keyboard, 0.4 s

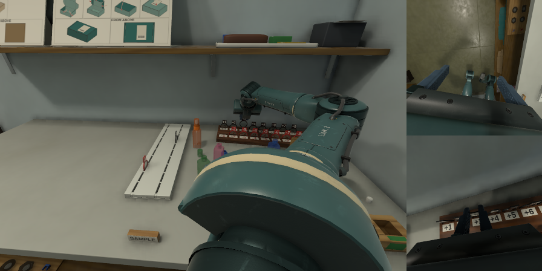R 195 325 759, 11 74 66, 99 0 -16, 19. L -518 160 -53, 0 100 0, 39 0 92, 110. Base. Head -67 29. Camera 407, 0 49 87, 100 0 0

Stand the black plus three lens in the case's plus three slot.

R> f7 x3
